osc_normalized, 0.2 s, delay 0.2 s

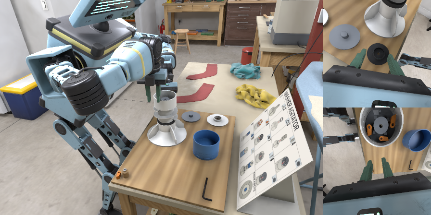R 400 -155 1013, 0 -1 -100, 99 13 0, 27. L 371 119 825, 23 -66 -72, -95 -33 0, 62. Camera 698 -890 1443, -29 81 -51, 95 31 -5

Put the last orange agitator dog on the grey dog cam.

[-0.105, -0.301, -0.157, -0.003, 0.006, -0.334, 0.51, 0.000, 0.000, 0.000, 0.000, 0.000, 0.000, -0.13]
